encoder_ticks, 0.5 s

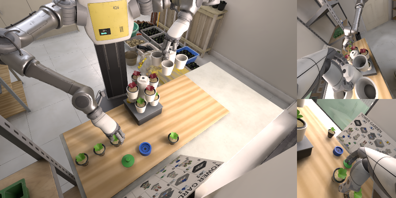R joints 83 56 -104 101 53 -29 55, 713 -165 112, 0 0 -100, 84 54 0, 74, tips 11 5 134, 25 96 136, 7 96 136, -11 43 71. L joints 73 82 -49 133 101 -62 14, 519 195 364, -1 1 -100, -54 84 1, 55, tips 12 -13 134, 26 -84 135, 7 -85 135, -11 -47 60. Torso joints 698. Camera 1094 -166 795, -59 27 -76, 38 92 3
2988,2689,866,3196,2655,1722,2676,74,11,5,134,25,96,136,7,96,136,-11,43,71,2878,2983,1495,3566,3194,1344,2210,55,12,-13,134,26,-84,135,7,-85,135,-11,-47,60,698

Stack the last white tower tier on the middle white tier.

2986,2689,867,3197,2651,1722,2678,75,12,5,134,25,96,136,7,96,136,-11,43,71,2987,2778,1427,3507,3078,1293,2371,41,13,-26,133,25,-79,135,6,-78,134,-11,-46,60,699
